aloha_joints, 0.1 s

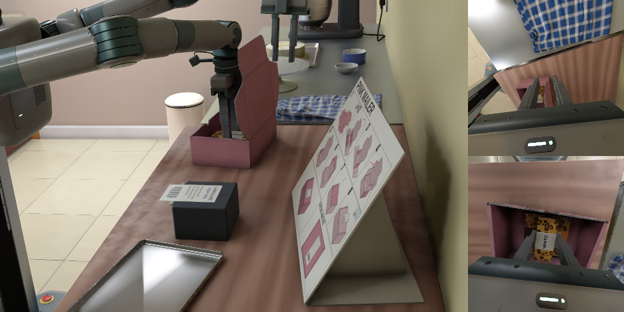R joints 104 1 -106 72 -72 80 -106, 654 78 50, 0 0 -100, 12 99 0, 50. L joints 109 23 -101 41 -67 101 -77, 773 269 204, -6 -14 -99, 99 -12 -4, 36. Torso joints 651. Base. Camera 1027 -1434 619, -22 90 -38, 98 21 -6
[1.905, 0.395, -1.766, 0.721, -1.173, 1.765, -1.345, 0.28, 1.816, 0.021, -1.852, 1.252, -1.251, 1.396, -1.850, 0.39, 0.651, 0.000, 0.000, 0.000]

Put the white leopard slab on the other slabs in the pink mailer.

[1.905, 0.398, -1.765, 0.725, -1.173, 1.764, -1.344, 0.28, 1.799, 0.019, -1.860, 1.256, -1.267, 1.378, -1.843, 0.37, 0.651, 0.000, 0.000, 0.000]
